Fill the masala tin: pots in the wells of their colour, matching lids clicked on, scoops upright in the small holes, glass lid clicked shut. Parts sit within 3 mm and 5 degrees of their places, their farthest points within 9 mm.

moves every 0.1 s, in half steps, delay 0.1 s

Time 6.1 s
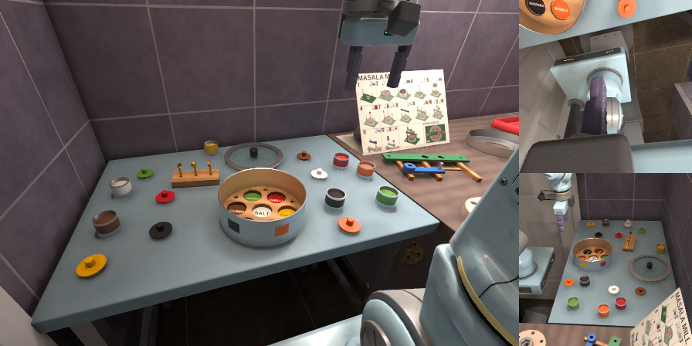C533 R539521351500600501596499527072e542463270

hold
R495504507502500501500
R485508515504500502500
R470516529504500502500
R457524545504500502500
R444534559506500502500
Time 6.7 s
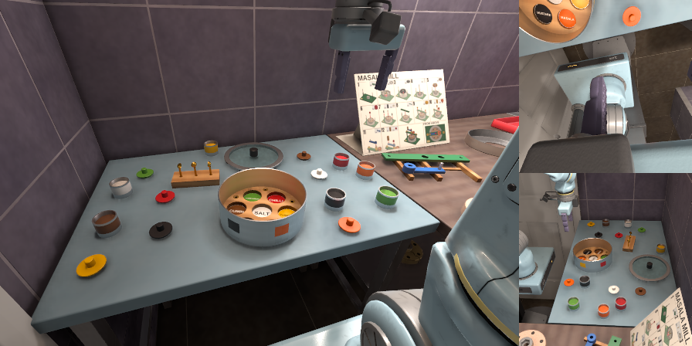C533 R534524356500600503596500527072e542462273

R436538568506500501500
R430540572506500501500
R430540572506500502489
R427540573506500502500
R430540572506500502500
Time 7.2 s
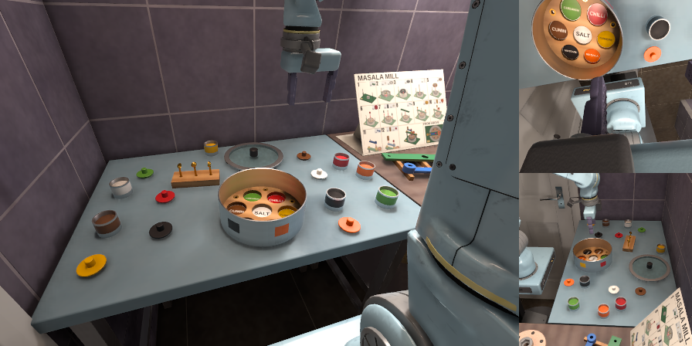C533 R516534375498600508596499528066e538464293

R430540572506500502500
R432540573506500502500
R430542572506500502500
R430540572506500502500
R430540572506500501500
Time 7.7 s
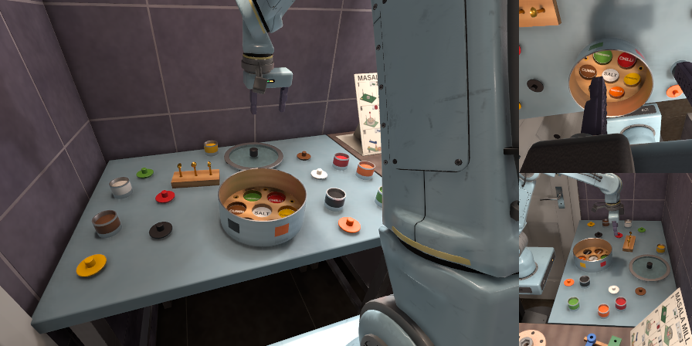C533 R497545395497599512596500528061e530472315

R431542575506500501500
R432540573506500502500
R431540575507500503500
R429540574
R429540574506500502500
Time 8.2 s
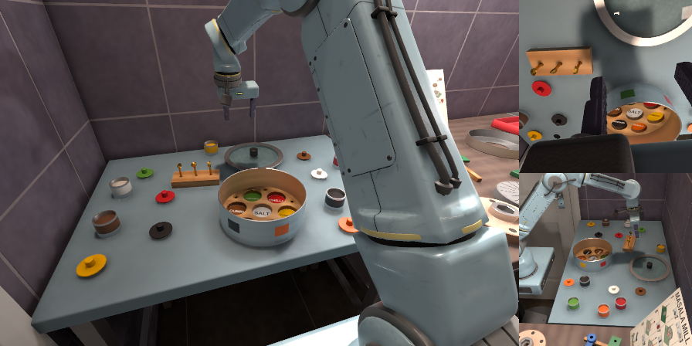C533 R477556415495598517596500528061e518486335

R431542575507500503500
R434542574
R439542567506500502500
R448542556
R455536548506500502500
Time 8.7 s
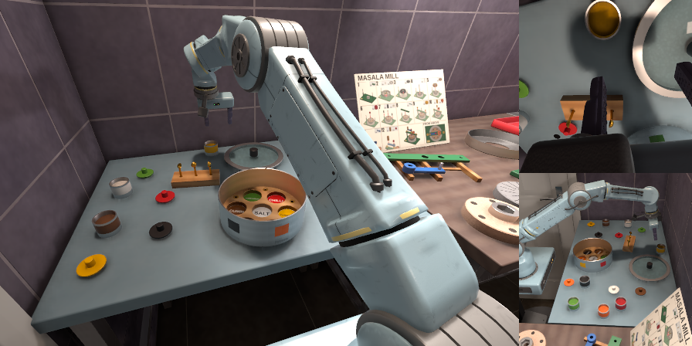C533 R459568434493597521596500528061e503510352

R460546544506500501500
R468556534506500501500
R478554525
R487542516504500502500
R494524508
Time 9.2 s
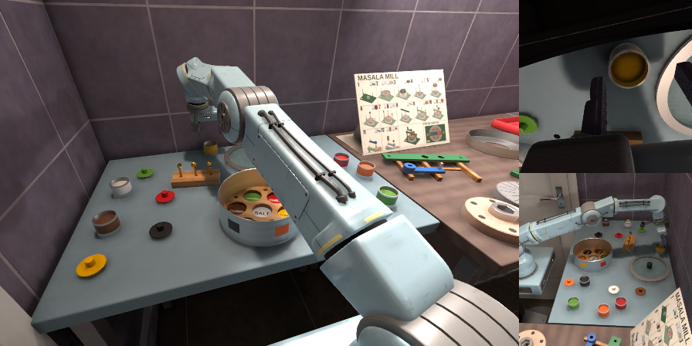C533 R450581444493596525596500528061e494536360

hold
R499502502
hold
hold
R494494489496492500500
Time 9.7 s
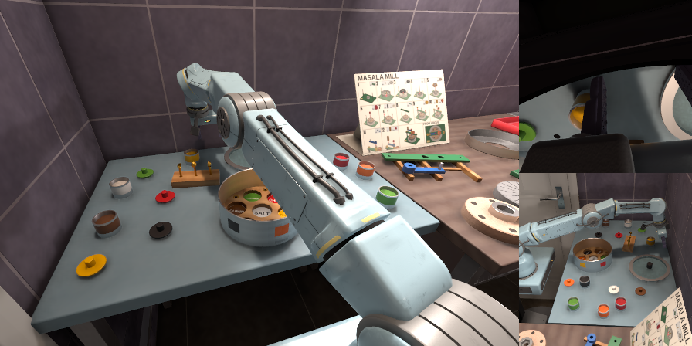C533 R450583444493596526596500528061e494538360

R487490475492484499500
R475482461491482496500
R467480451491482496500
R467490451491480496500
R471500455491482496500
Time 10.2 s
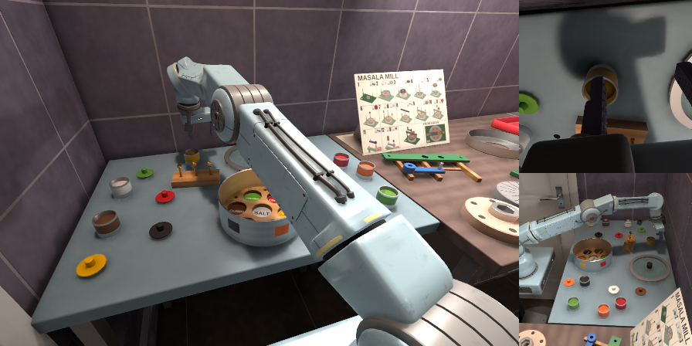C533 R444579435491598518591500542061e492534358

R482514471493486497500
R493518486494488498500
R500514496
hold
hold
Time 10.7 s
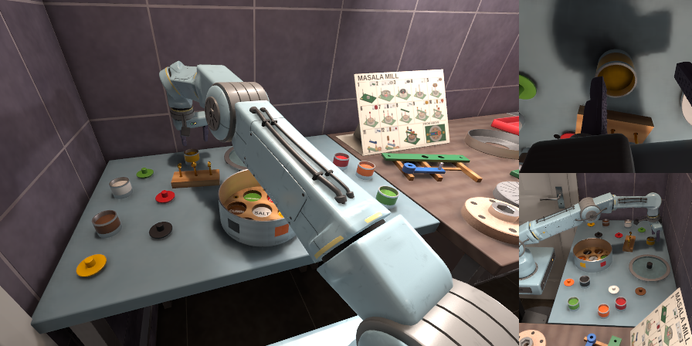C533 R440582430492599512586500551061e490533356

hold
R496506489
R490512478
R488512473
R491514476
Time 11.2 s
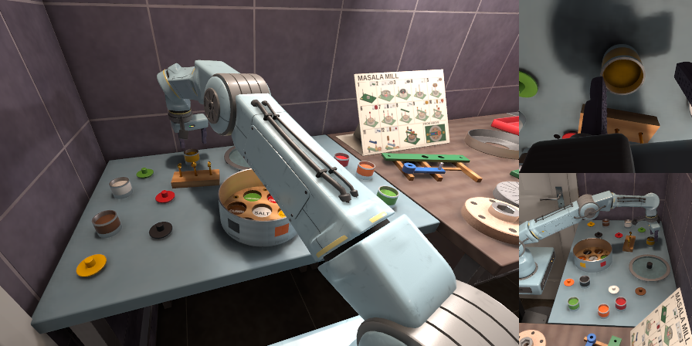C533 R439584427492599512586500551061e490529355

R496516485
R498518495
R500520500
R500524500
R502524501
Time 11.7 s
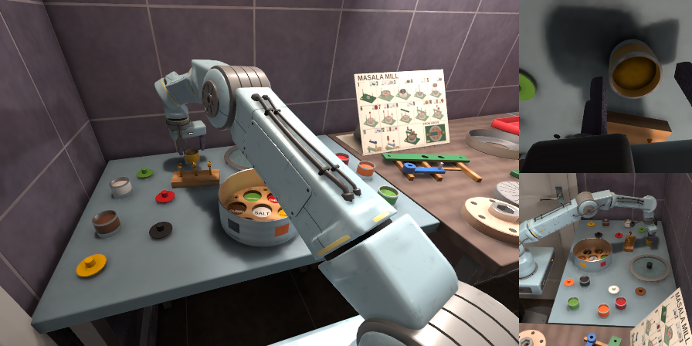C533 R438589424492599512586500551061e490526353

R504520502
R504512502
R503506503
hold
hold
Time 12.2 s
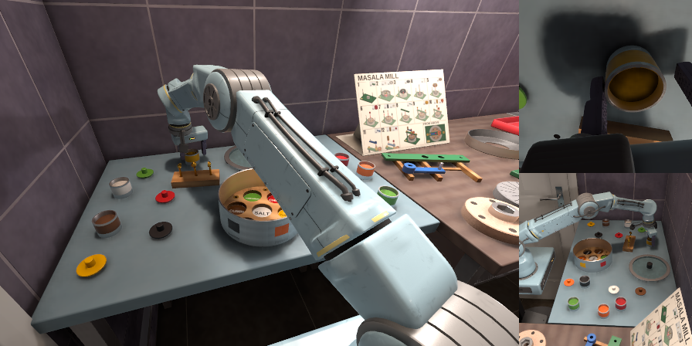C533 R439593425492599512586500551061e490528354

R500500500500500500460
R500500500500500500460
R500500500500500500460
R500500500500500500460
R500500500500500500490
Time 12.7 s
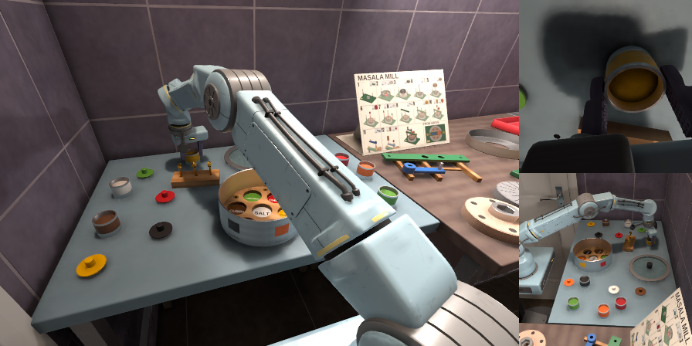C533 R439593425492599512586500551048e490528354

R500500500500500500490
R500498500500500500490
R500486500
R501470498500498500500
R508450492500492500500
